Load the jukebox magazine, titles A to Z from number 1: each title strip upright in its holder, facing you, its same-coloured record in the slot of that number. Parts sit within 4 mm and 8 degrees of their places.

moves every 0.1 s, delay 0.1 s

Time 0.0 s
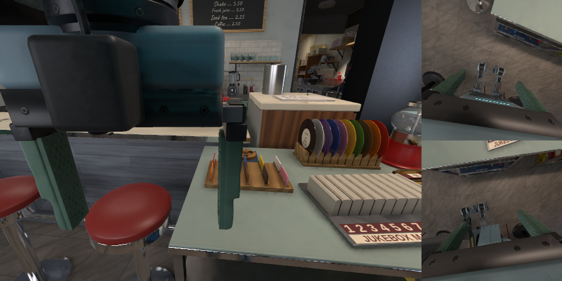C520 R572512266500600501600500501110e615488210 L487529277500600500600500501110e416503271 E500520

hold
R500498500 L500498500
R500494499e499494498 L500494499e504504507
R500488499e499487497 L500488499e507504511
R500483499e498482496 L500483499e507499510
R500479500e497479497 L500479499e507492506
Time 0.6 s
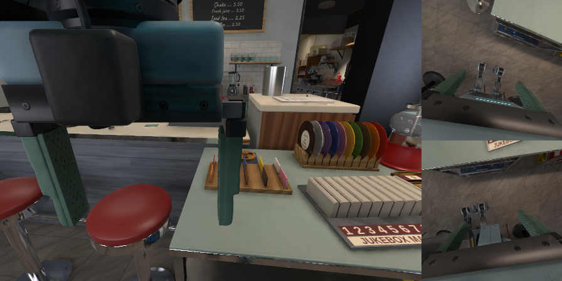C520 R572511266500600501600500501110e615487210 L487528277501600500600499501110e418507274 E500520

R500474500501500500500e496477498 L500475500501500500500e506485501
R500475500e497478498 L500475500e503480497
R500478499e497479498 L500478500e501479496
R500480499e498479498 L500480500e501479496
R500480500e498479498 L500479500e501479496
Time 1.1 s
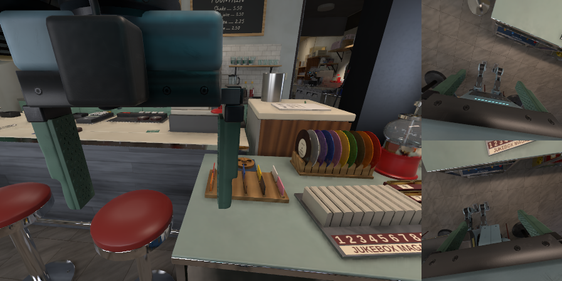C520 R572509269500600502600500501110e613488212 L487527280501600501600499501110e420511278 E500520

R500481500e498479498 L500480500e500479496
R500480500e498479498 L500480500e500479496
R500478500e498478498 L500479500e501479496
R500478500e498478498 L500478500e501479496
R500480500e499478497 L500480500e500479496
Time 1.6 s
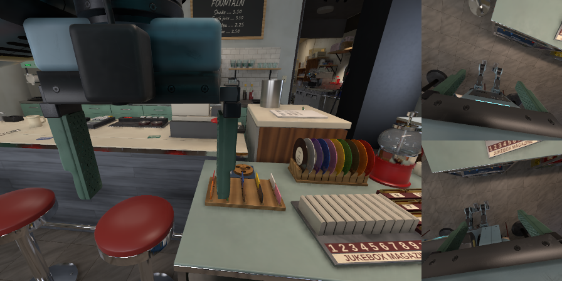C520 R572509272500600502600500501110e612488214 L487526283501600501600499501110e420511279 E500520

R500479499e499478497 L500479499e500478496
R500479499e499477497 L500479500e500479496
R500479500e498476497 L500478500501500500500e501478495
R500480500e498476497 L500480500e500479495
R500479500e498476497 L500479499e501479495
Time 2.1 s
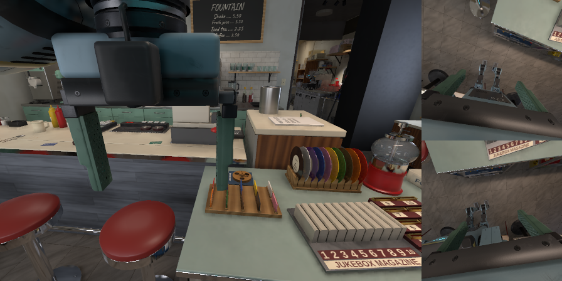C520 R572511277500600502600500501110e611488217 L487528288500600502600500501110e420512281 E500520

R500480501e499476497 L500481500e501480495
R500483501e499476497 L500484501499500500500e500481495
R500489502e500478498 L500489502e498484495
R500495503499500500500e501487501 L500495503499500500500e499491497
R500500503 L500500502
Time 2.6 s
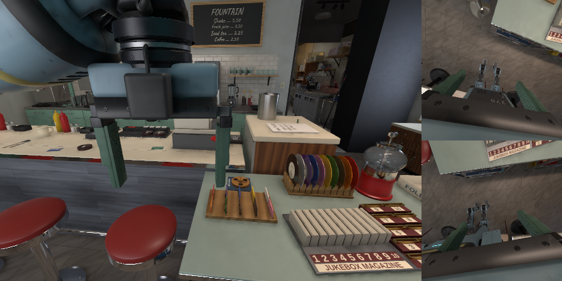C520 R572515285500600502600500501110e610489223 L487532295500600501600500501110e420515286 E500520

L500502502
hold
hold
L500498498
E494503
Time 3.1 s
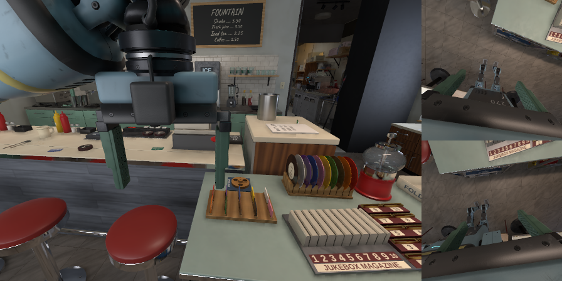C520 R572516286500600501600500501110e610488224 L487533296500600501600500501110e420515286 E500520

E473515
E442533
E413550
E398559
E404556
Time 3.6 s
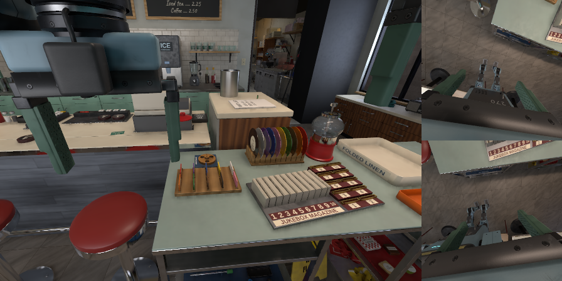C528 R555512302500600501597500526110e607484252 L469530291500600501597500526110e407511264 E485528

E430540
hold
hold
hold
R500500500
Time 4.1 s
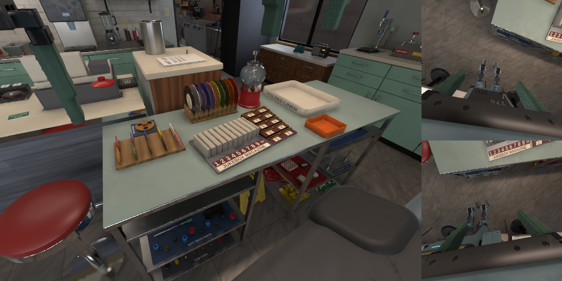C538 R529508316499600501585500553110e594480284 L451525280500600501585500553110e399507236 E468538

hold
hold
R501501500500500500460
R502505502500499501460
R503511504500498502460e511511510
R506522508501496504460e520521518
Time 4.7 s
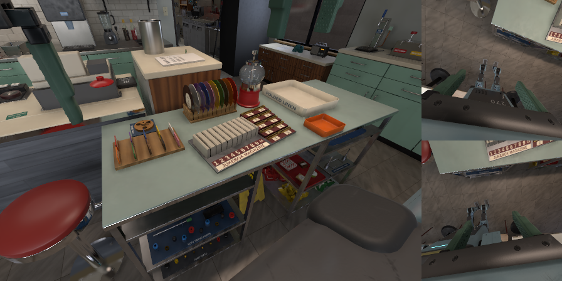C538 R530510317499600501584501554080e595481284 L451525280500600501584500554110e400507236 E468538

R510532513502495506460e527528518
R513539515502494508463
R513542516501493509500
R513543516501492509500
R513544517502492508500
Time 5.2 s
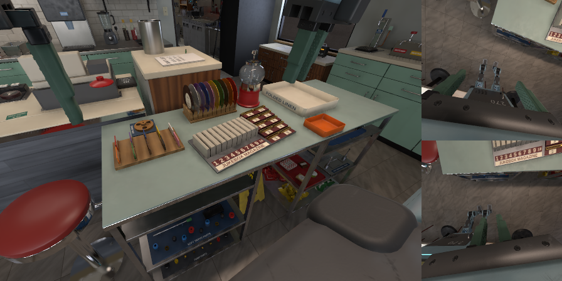C538 R535527323487599503578509562022e609497293 L451525280500600501584500554110e399507236 E468538

R513544517502491508500
R513544516501491509500
R513544516500492509500
R512544516500492508500
R508545516500490509500
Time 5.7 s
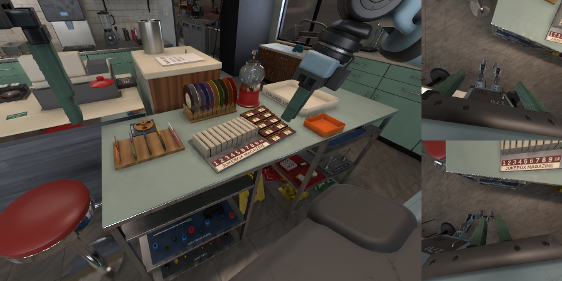C538 R542551332470596501565519574022e622526301 L451525280500600501584500554110e399507236 E468538

R502545515500489510500
R492543514500488511500
R483538512499487512500
R476529508499487511500
R473522505499489510500e499459503
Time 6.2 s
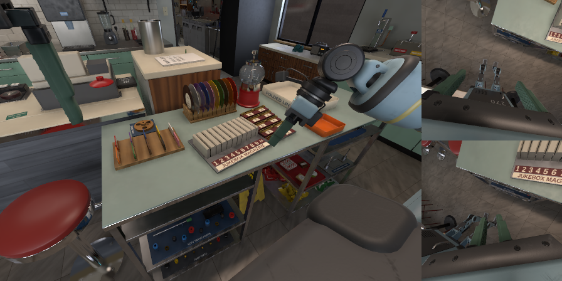C538 R539576341451587490539532586022e624554303 L451525280500600501584500554110e399507236 E468538

R470517503499490509500e492444507
R465513502498490509500
R459511502498489510500
R455510501498488510500
R452509500497487510500
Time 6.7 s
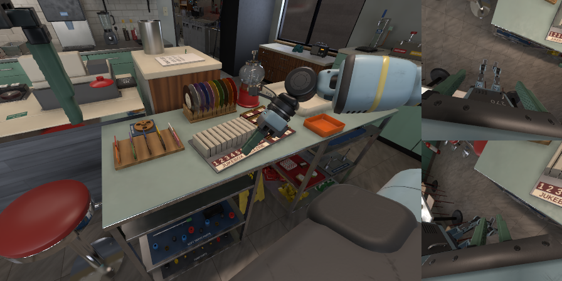C538 R523584342442578478517538591022e616529309 L451525280500600501584500554110e399507236 E468538

R450509499497487510500
R449509499497487511500
R449509498496486511500
R448509498496486510500e454524528 Le500500500
R452509498496487509500e457531524
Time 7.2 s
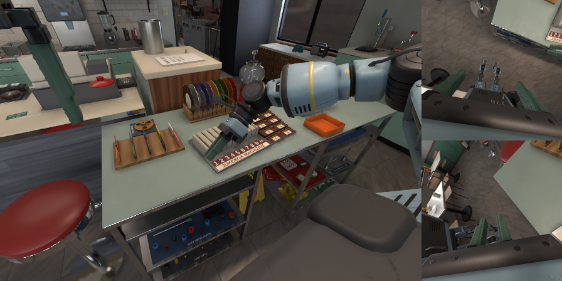C538 R494590342437564456484544588022e592527325 L451525280500600501584500554110e399507236 E468538

R459508498496488508500
R470505498497491507500
R481503498498495505500
R491501499499498502500
hold
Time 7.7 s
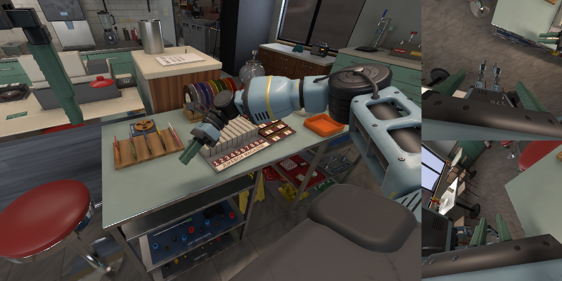C538 R478594341438554443464546581022e574539334 L451525280500600501584500554110e399507236 E468538

hold
hold
B502500500
B510501498
B522502495
B534503492
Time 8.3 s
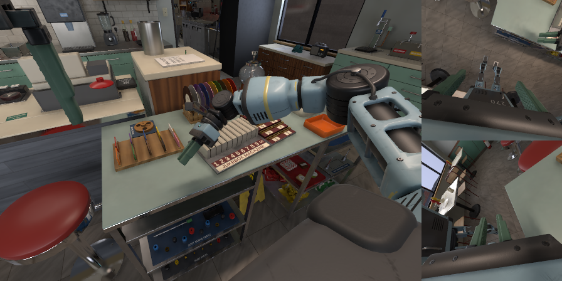C538 R477593342438554443464545582022e572539335 L451525280500600501584500554110e399507236 E468538

B545504489
B555505487
B561505486
B563505485
B563505485
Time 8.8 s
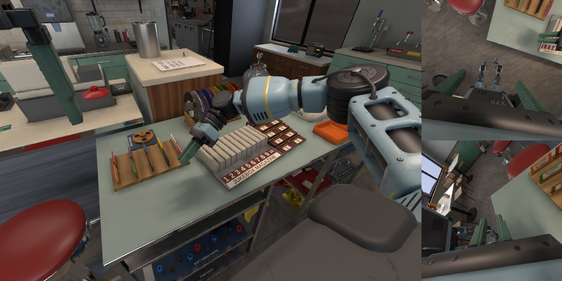C538 R477593341438554443464545582022e574539332 L451525280500600501584500554110e401507233 E468538

B561505486
B555505487
B547504488
B537504491
B526503494
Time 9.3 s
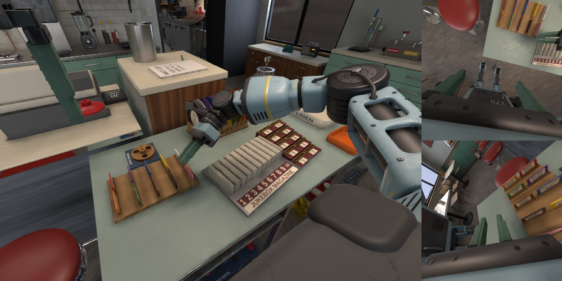C538 R477594341439554443464546581022e574539332 L451526280500600500584500554110e401507233 E468538

B513501497
hold
hold
hold
hold
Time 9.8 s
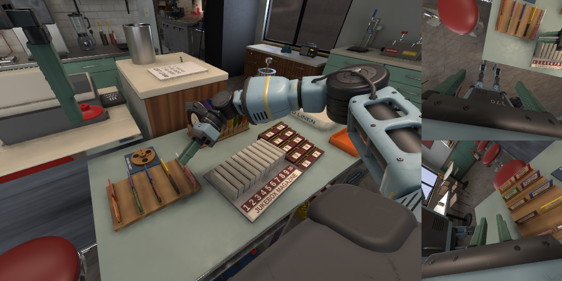C538 R477593341438554443464545581022e572539335 L451525280500600501584500554110e399507237 E468538

hold
hold
hold
R501499499
R505498500501502498500
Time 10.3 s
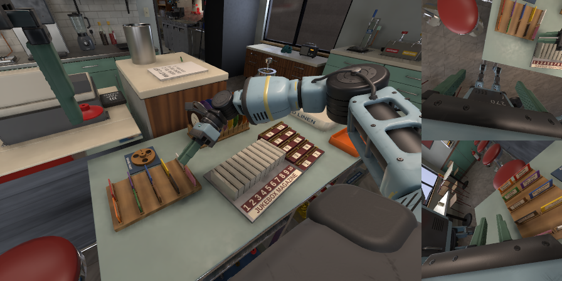C538 R477593341438554443464546581022e573539334 L451525280500600501584500554110e399507236 E468538

R511496500503504496500
R520492499506506494500
R529489498508509492500
R534486498509510490500
R537485498510510488500
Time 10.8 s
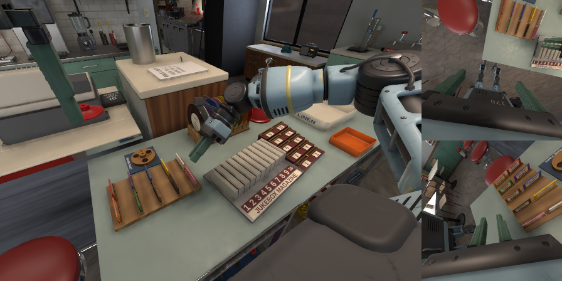C538 R485590341439564453476541588022e583532330 L451525280500600501584500554110e399507236 E468538

R537484499511510488500
R538484499511510488500
R538485498511509488500
R539485498511509487500
R539484499512508487500
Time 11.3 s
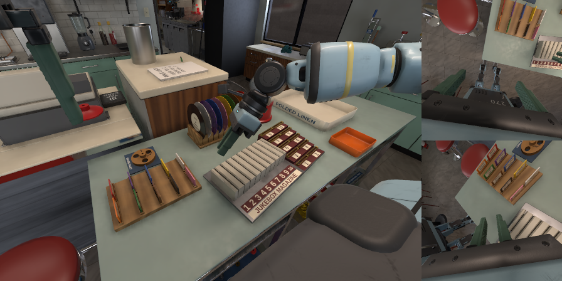C538 R508581340449584482503523597022e602522318 L451525280500600501584500554110e399507236 E468538

R540484500512508487500
R542486502512508487500
R546488505512509487500
R550493511511511489500
R552500519510512492500
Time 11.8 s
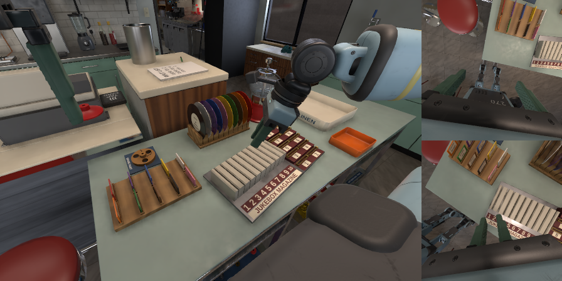C538 R528574341466594507520500598022e617524306 L451525280500600501584500554110e399507236 E468538

R547509525508513497500
R542516530505514500500e505584496
R537523533503514503500e499568491
R534527535502514505500e499553486
R532530536502514507500e498544485
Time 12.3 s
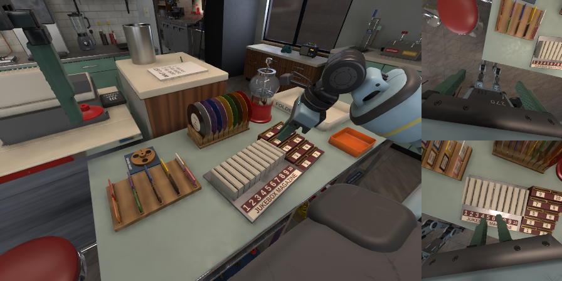C538 R553581356472592527546488588022e624563301 L451526280500600501584500554110e399507236 E468538

R529531538502514508500e497535486
R517532536502514507500e495525492
R502531533503514507500e491520499
R480526523502513505500e489511508
R461520513500510503500e487500518
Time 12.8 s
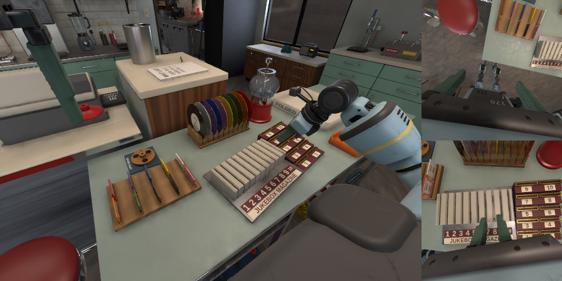C538 R560596374467586539568493573022e621580297 L451525280500600501584500554110e399507236 E468538

R451511503499507501500e482497524
R449507496499504500500e474505526
R448505494498503499500e466513526
R447505493498503499500e461514526
R447501493499502500500e459513524
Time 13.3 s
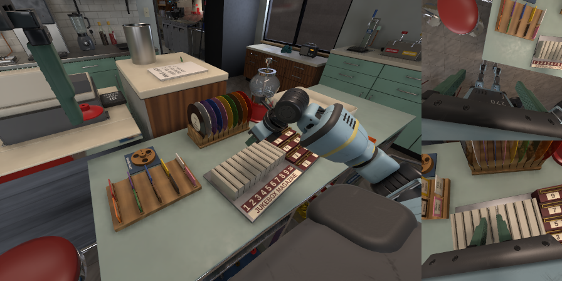C538 R535601375470586540575495566022e608583309 L451525280500600501584500554110e399507236 E468538

R447502492498502500500
R447503492498502500500
R446502493498502500500
R447503493498503499500
R447502493498503499500
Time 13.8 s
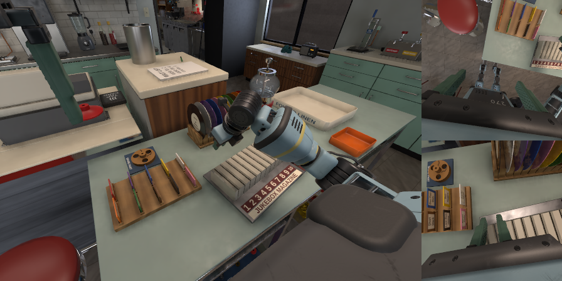C538 R503602370473588539578497562022e583590320 L451525280500600501584500554110e399507236 E468538

R447503492498502500500
R447503492499502500500
R447503492499503500500
R446502493498503500500
R447502493498502500500
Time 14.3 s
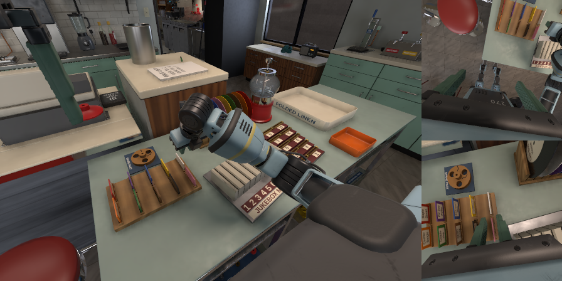C538 R474604366476590537582498558022e555592324 L451525280500600501584500554110e399507236 E468538

R447502492498502500500
R448506492499503500500
R450510493499502500500
R459519494499502500500
R469527496
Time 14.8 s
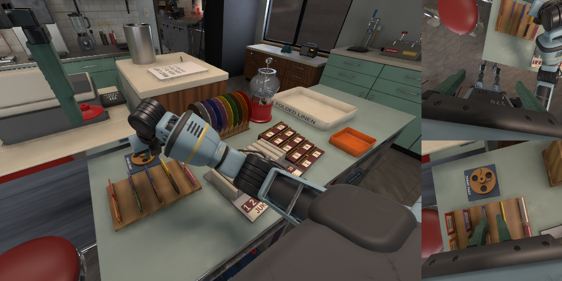C538 R447607362478591535584499554022e529587321 L451525280500600501584500554110e399507236 E468538

R483528498499501501500
R494521499
R500511500
R501504500
hold
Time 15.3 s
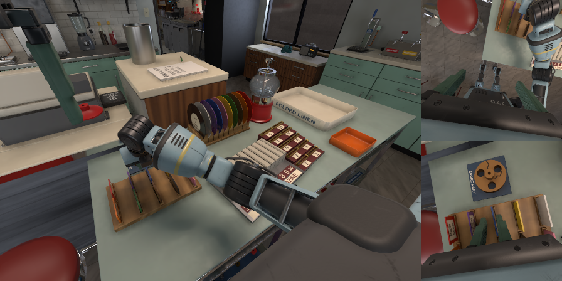C538 R440618361478591534585500553022e522589316 L451525280500600501584500554110e399507236 E468538

hold
hold
Re503494504
Re506489509
Re507485512
Re507485512
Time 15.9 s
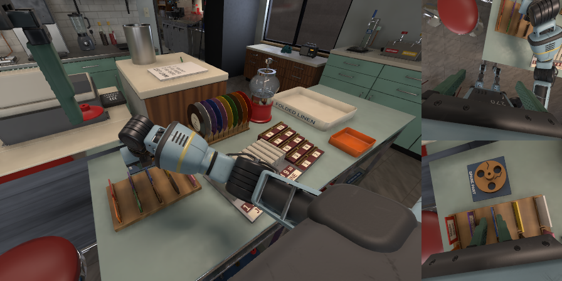C538 R440618361478591535585500553022e523587318 L451526280500600501584500554110e399507236 E468538

Re506484512
R500500500e505483511
Re504483510
hold
hold
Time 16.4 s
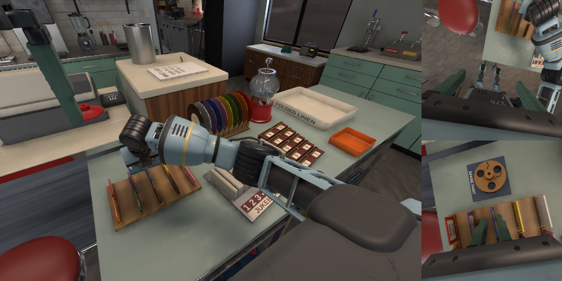C538 R440618362478591535585500553022e526578324 L451525280500600501584500554110e399507236 E468538

R502506499
R503512499
R504518500
R503520500
R502519500
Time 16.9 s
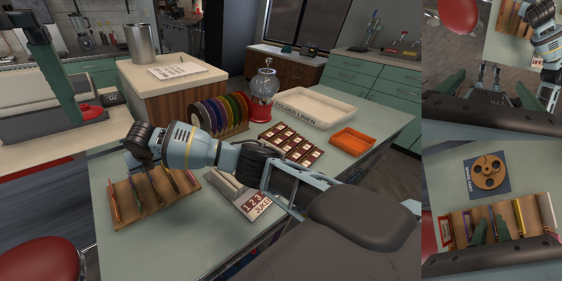C538 R441624361478591534585500553022e528580324 L451525280500600501584500554110e399507236 E468538

R500514500
R500508500
hold
hold
R500499500500500500478
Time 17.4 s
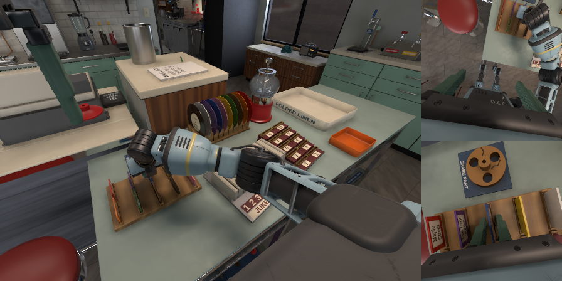C538 R442629361478591534585500553022e528583323 L451525280500600501584500554110e399507236 E468538

hold
hold
hold
hold
hold
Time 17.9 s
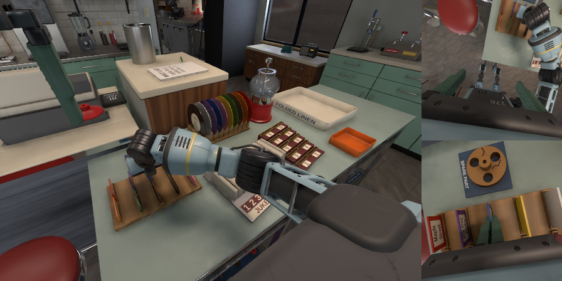C538 R441629361478591534585501553003e528583323 L451525280500600501584500554110e399507236 E468538

hold
R500493500
R501483501e500490505
R503470501e503484508
R509463501500502499500e507484510
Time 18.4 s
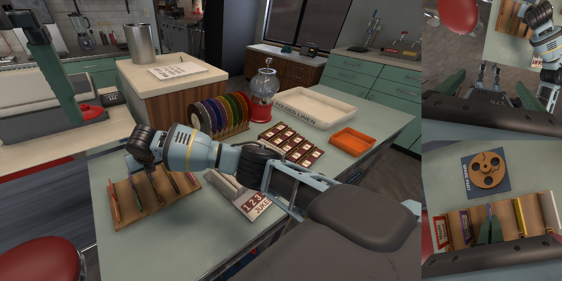C538 R442624362478591535585500553003e528581324 L451525280500600501584500554110e399507236 E468538

R524467503500507500500e518490511
R541479507500511500500
R552490509501514500500
R556498509501515500500
R556501510501515500500
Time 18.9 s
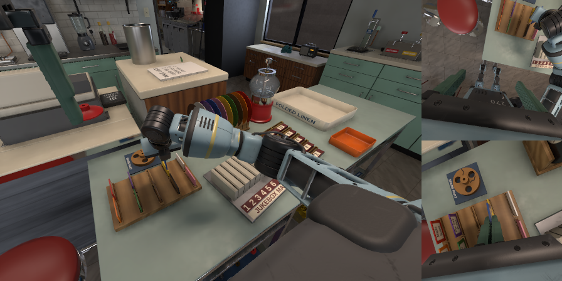C538 R461611364484591539593500537003e541577329 L451525280500600501584500554110e399507236 E468538

R556501510500515500500e544502503
R557501509500515500500e544500501
R557500509501515500500e543499498
R556501509501515499500e542498496
R556501509501515499500
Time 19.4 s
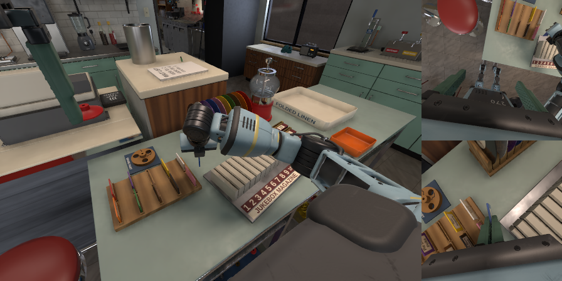C538 R491611370495590544599500510003e565579330 L451525280500600501584500554110e399507236 E468538

R556501509500515500500
R557500509500515500500
R557501509501515499500
R556501509501515499500
R556500509501515500500e537486487
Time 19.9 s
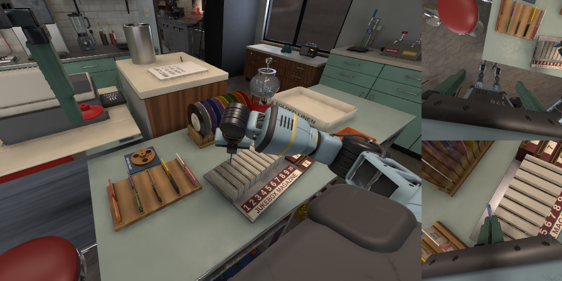C538 R522612374508589544598500482003e588576325 L451525280500600501584500554110e399507236 E468538

R557500508501515500500e536483486
R556501508501515499500e533484485
R557501508501515499500
R556500508500515499500
R556500508500515499500
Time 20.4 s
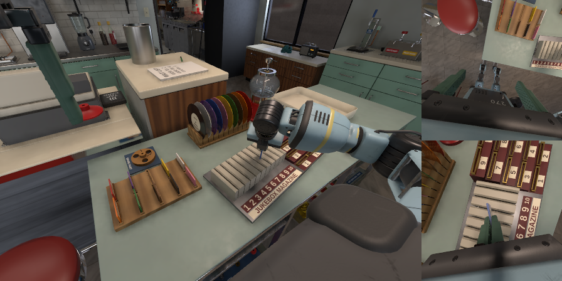C538 R553612379521588542589500455003e606568317 L451525280500600501584500554110e399507236 E468538

R556501508501515500500
R557501508501515499500
R556501507501515499500
R554505507501515499500
R545515506501512500500
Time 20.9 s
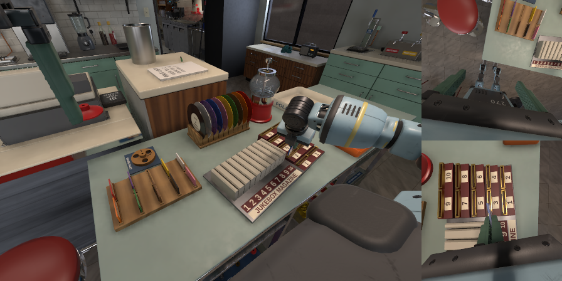C538 R581612383532588536575500434003e618559309 L451525280500600501584500554110e399507236 E468538

R534525505500509500500
R519525502500505499500
R507519501
R501510500
hold
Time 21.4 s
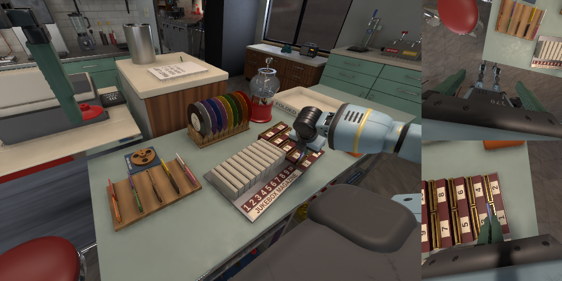C538 R596623385537587532565500424003e620558307 L451525280500600501584500554110e399507236 E468538

hold
hold
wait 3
R503502501500501500500
R506505502
R504507501500501500500
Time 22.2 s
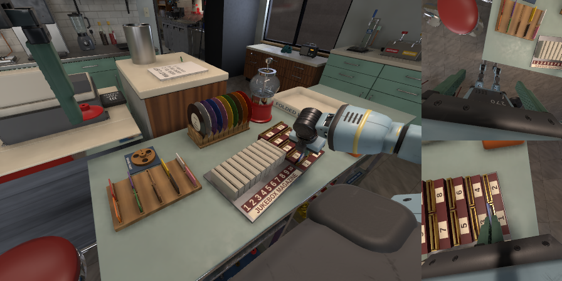C538 R597624385537587531565500424003e620558307 L451525280500600501584500554110e399507236 E468538

R501507500
R500507500
R500506500
R499504499
R498502499500500501500
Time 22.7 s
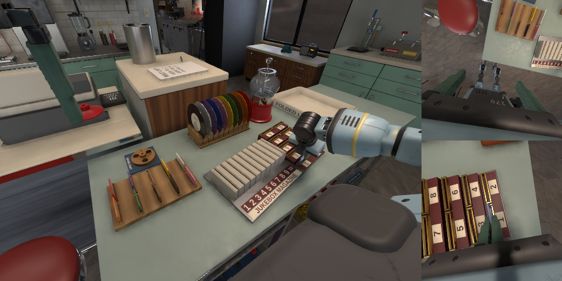C538 R598628385538587531564500423003e620559307 L451525280500600501584500554110e399507236 E468538

R498503499498500503500
R500504500496500505500
R501504501496500505500
R501503501497500503500
hold
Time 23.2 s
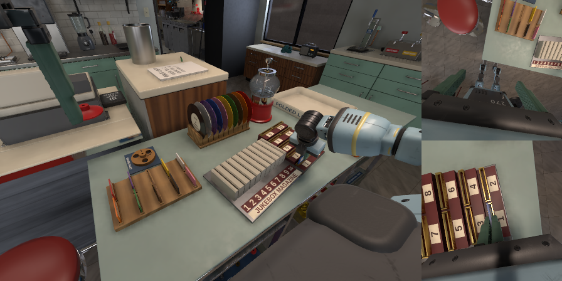C538 R598629385532591527564500423003e620559307 L451525280500600501584500554110e399507236 E468538

hold
R500501500500500500519
hold
hold
hold
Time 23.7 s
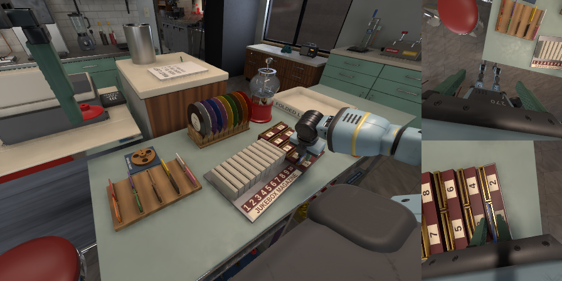C538 R598630385531591526564500423022e620560307 L451525280500600501584500554110e399507236 E468538

hold
hold
hold
hold
hold
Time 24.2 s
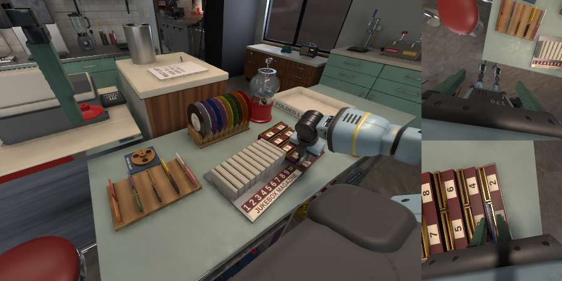C538 R598630385531591526564500423022e620560307 L451525280500600501584500554110e399507236 E468538

hold
hold
hold
R500492500
R500483500
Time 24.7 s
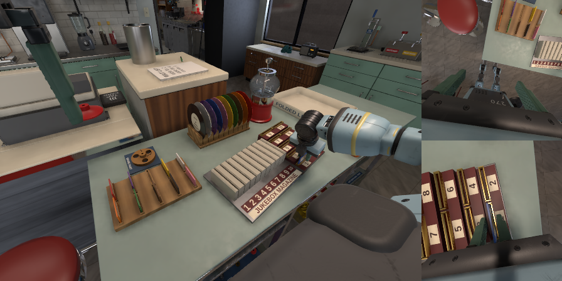C538 R598630385531591526564500423022e620560307 L451525280500600501584500554110e399507236 E468538

R497471500500499500500
R491463498500498500500
R478467492500495500500
R462478487500491500500
R453490484500489500500
